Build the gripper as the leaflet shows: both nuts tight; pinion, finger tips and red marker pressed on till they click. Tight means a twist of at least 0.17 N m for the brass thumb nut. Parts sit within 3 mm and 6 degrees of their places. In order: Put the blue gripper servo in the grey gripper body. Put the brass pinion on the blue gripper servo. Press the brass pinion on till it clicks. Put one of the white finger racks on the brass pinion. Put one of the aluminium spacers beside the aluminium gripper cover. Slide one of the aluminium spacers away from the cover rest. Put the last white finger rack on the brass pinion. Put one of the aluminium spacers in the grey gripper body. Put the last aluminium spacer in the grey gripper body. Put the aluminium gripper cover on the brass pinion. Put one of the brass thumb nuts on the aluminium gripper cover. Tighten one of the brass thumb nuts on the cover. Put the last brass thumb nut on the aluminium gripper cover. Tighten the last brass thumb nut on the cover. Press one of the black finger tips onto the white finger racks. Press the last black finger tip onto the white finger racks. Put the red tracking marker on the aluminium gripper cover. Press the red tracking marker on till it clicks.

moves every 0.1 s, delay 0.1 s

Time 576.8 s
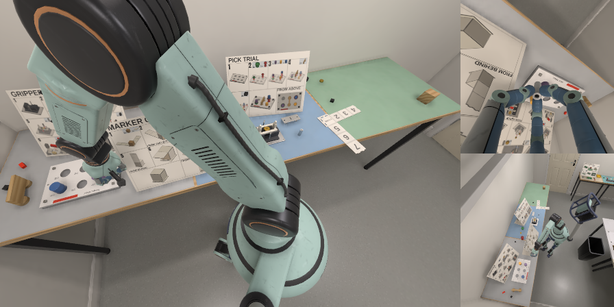C557 R393635323463592512412469465011t500487646i511506646m488507646e475516299 E437557

R553475526499516504500
R554478527498517502500
R555481528498518502500
R556484528499518502500i495497498
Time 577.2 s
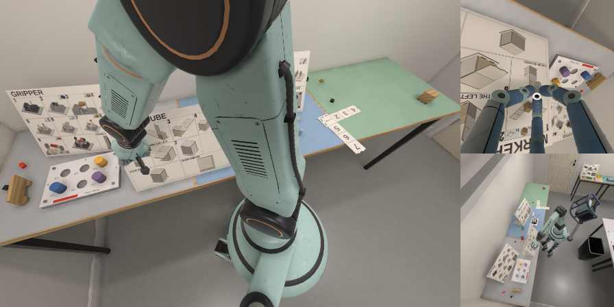C557 R416623334457588521410459486011t500487646i511506646m488507646e497506295 E437557

R556487528499518501500
R555489527497518498500
R553491526494518494500
R552493526489518488500
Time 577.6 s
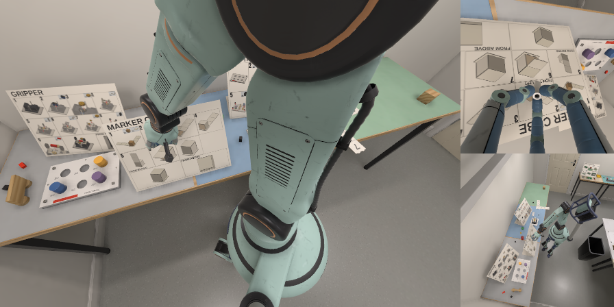C557 R440617346462588529410457512011t500487646i511506646m488507646e512502287 E437557

R552495526484518484500
R554497527483519484500
R557499528484520486500
R559501527486520489500
